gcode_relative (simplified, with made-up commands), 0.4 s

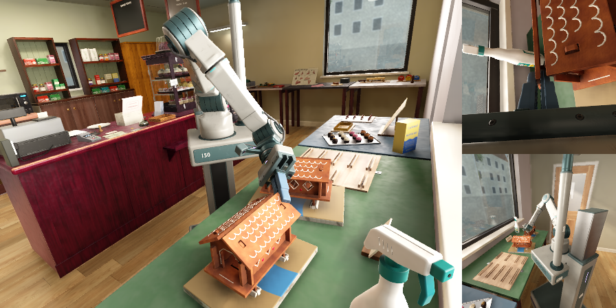R 646 71 136, 90 -15 -41, -44 -34 -83, 4. Base. Camera 1108 -105 431, -93 14 -34, 18 98 -10

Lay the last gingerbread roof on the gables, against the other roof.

G91 G1 X-1.8 Y-1.0 Z-2.7 A0.0 B0.0 C0.0 S0.4
